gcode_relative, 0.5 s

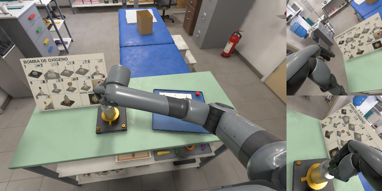R 529 111 170, 0 -1 -100, 67 75 -1, 4, tips 16 35 123, 24 57 126, 6 55 124, -14 43 57. L 358 422 455, -1 0 -100, -95 -30 1, 96, tips 17 13 122, 29 -106 123, 6 -107 125, -18 -107 121. Base. Head -8 50. Camera 126 -10 678, 63 -9 -77, -14 -99 0

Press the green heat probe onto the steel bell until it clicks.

T1 G91 G1 X-0.2 Y0.7 Z4.1 A0.0 B0.0 C0.0 S0.0
T1 M100 (thumb) -2.4 -16.6 8.7
T1 M100 (index) 1.5 10.9 5.2
T1 M100 (middle) 0.0 5.9 3.5
